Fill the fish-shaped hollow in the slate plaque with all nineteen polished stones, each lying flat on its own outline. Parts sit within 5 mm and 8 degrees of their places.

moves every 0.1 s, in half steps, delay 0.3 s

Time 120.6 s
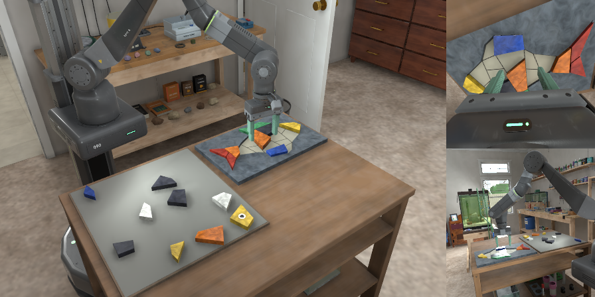C534 R526668508500600500407500463072e460550537

R450492381500520500500
R448498380498520499500
R448498380497518501500
R448498380499518502500
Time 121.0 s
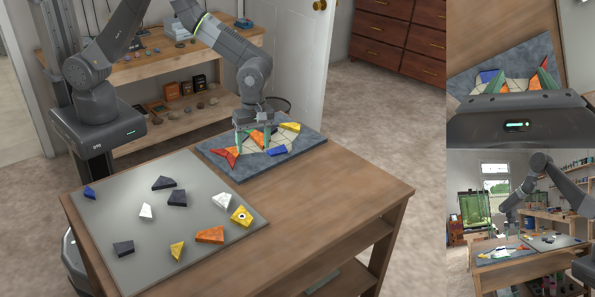C534 R516664482500600501403500476072e455549524

R448500380500518500500
R448502380498518499500
R450504381498520499500
R451506384500520500500
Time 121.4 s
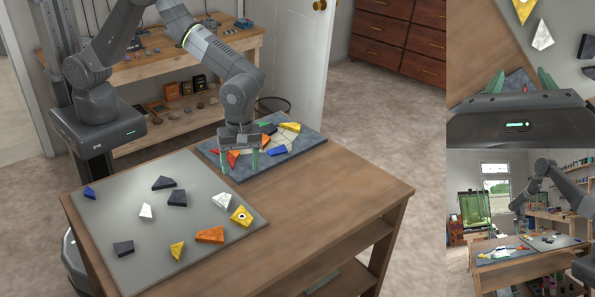C534 R505664456500600501401500490072e451553509

R451508386500518500500
R458510405500514500500
R470512431497510501500
R482510460497506501500
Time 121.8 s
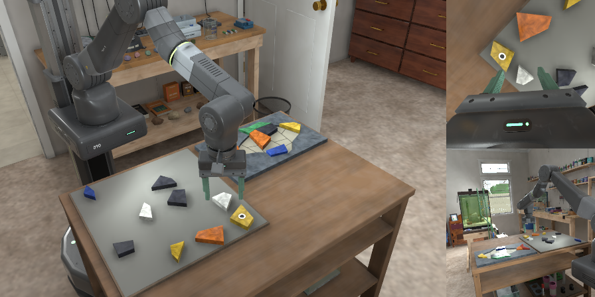C534 R496665433501600501400501503072e448559498

hold
R498500499
hold
hold
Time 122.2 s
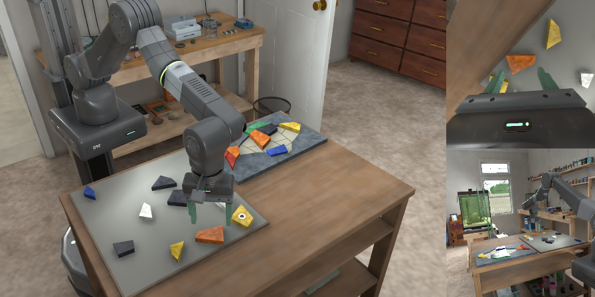C534 R489668417500600500401500511072e446567488

hold
hold
R501498503
hold
R501498503
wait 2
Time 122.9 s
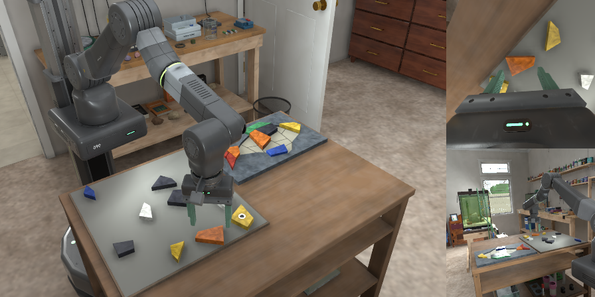C534 R489668417500600500401500511072e446567488

R496512502500502500500
R493524503
R494528501
R496522502
R498520503
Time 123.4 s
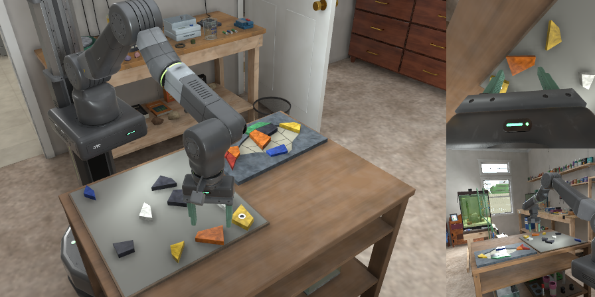C534 R489670417500600500401500512072e447568488

R499516502
hold
hold
R499498502
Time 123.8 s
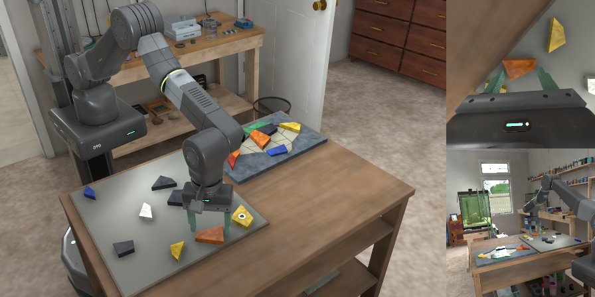C534 R488675417500600500401500512072e447570487

hold
R499500502500500500460
R499498502500500500460
R499498502500500500460
R499498502500500500460
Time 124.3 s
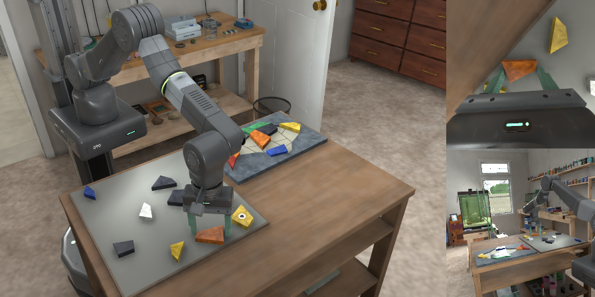C534 R488676417500600500401500512072e447571486

R499498502500500500490
R499498502500500500490
R499496502500500500490
R499492502
R497484501
R497476501
R500470504
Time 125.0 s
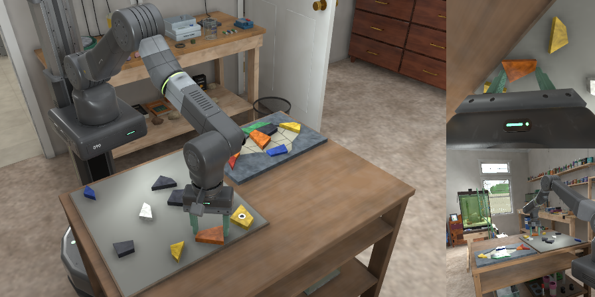C534 R488676417500600500401500512063e447571487

R509470520500496500500
R519474541500492500500
R533476571500486500500
R545480597500480500500
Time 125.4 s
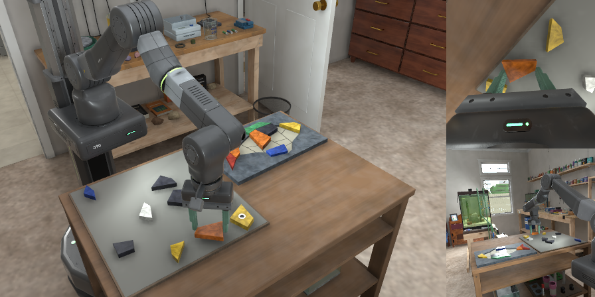C534 R488672417500600500401500512063e447568487

R551482613500476500500
R552486616500476500500
R552492616500476500500
R554496617501476498500
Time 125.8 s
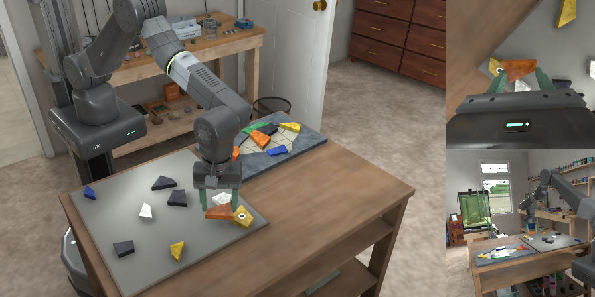C534 R495667431500600500400500501063e449561497

R554496617503476499500
R552498616502476501500
R553498614500476500500
R553498614501476498500
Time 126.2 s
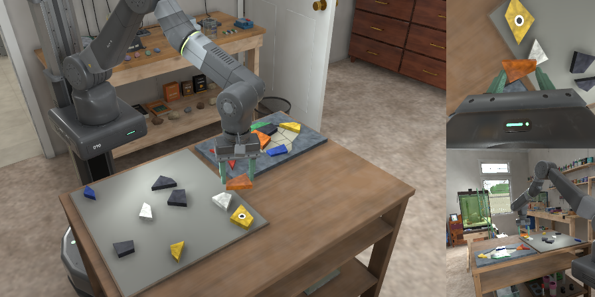C534 R507665456500600500401500483063e453554511

R552502616501476498500
R552504616500474500500
R551508613500476500500
R548512604501478498500
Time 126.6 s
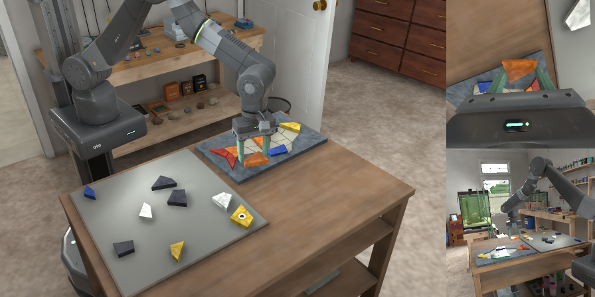C534 R519665482500600500406500465063e458552525

R535516579501484498500
R522516552501490498500
R510512525501494498500
R502506508
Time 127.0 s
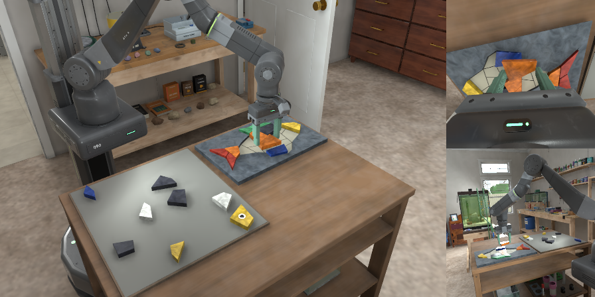C534 R531668506500600500414500449063e464553538

hold
hold
hold
hold
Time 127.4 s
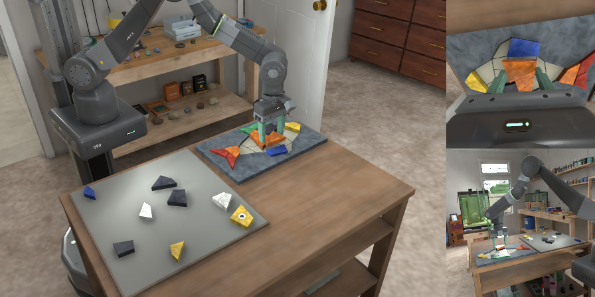C534 R534671513500600500417500444063e466555542

hold
R497498498
R495498497
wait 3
R499500502
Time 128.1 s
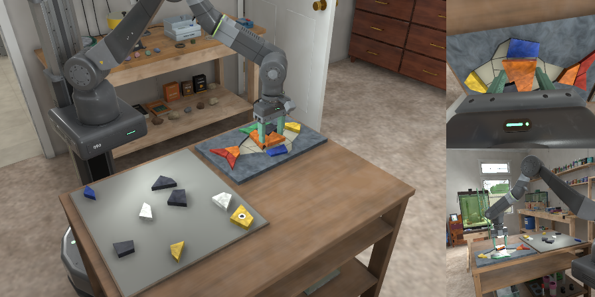C534 R534671513500600500417500444063e466555541

R498504503
R496508502
R497508501
R497506501500500500500
R496504500
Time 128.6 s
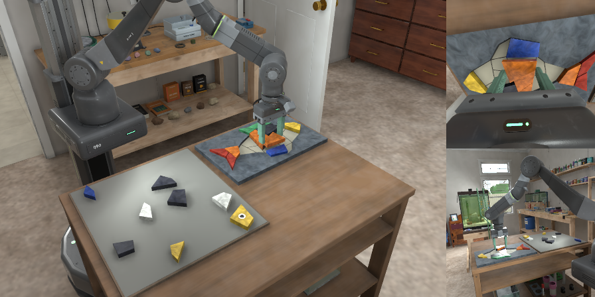C534 R534672513500600500417500444063e466555541

R492502497
R493500496
R495500497
R496502500
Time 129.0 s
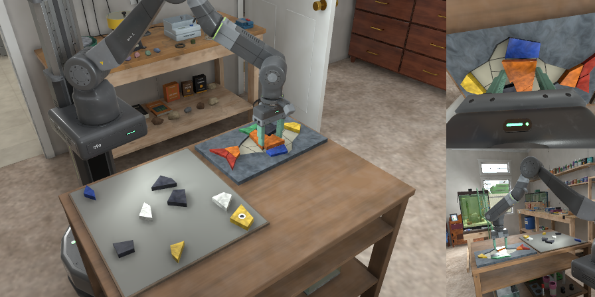C534 R534674513500600500417500444063e467556541

R497504501
R497504501
R497504501
R497502501
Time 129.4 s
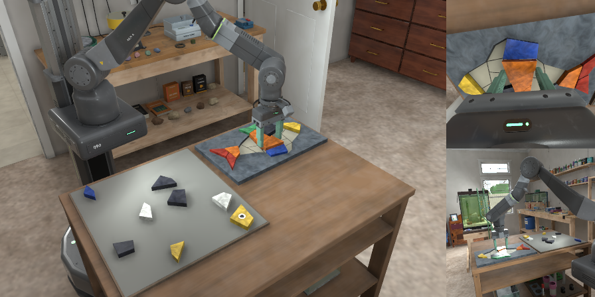C534 R533675512500600500417500444063e467557541

R498502499
hold
R498500499
hold
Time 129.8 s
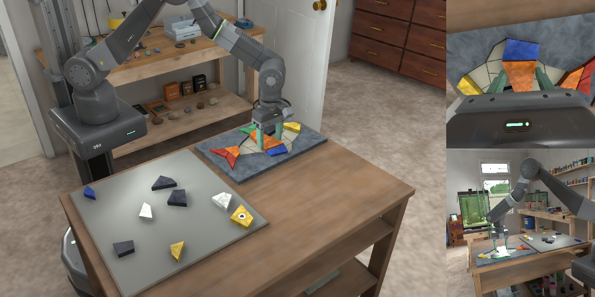C534 R533676512500600500417500444063e468557541

hold
hold
R497498501500500500510
R497498501500500500505
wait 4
R498490499
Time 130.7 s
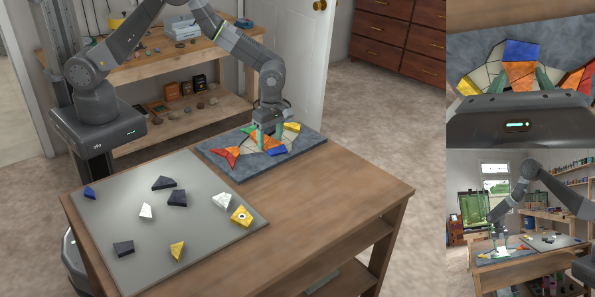C534 R533676512500600500417500444071e468558541

R498476499
R491466492500504500500
R476466478500512500500
R457472456500522500500
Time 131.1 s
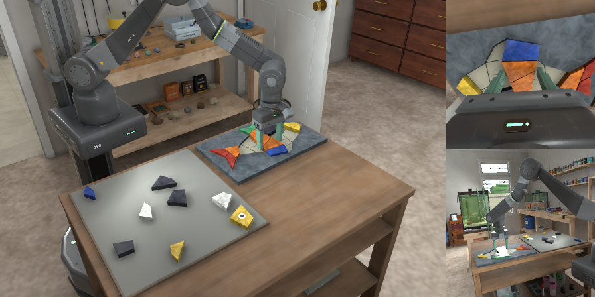C534 R533675512500600500417500444068e467556541

R435476430500534500500
R419476411500544500500
R411478401500548500500
R409482400500548500500
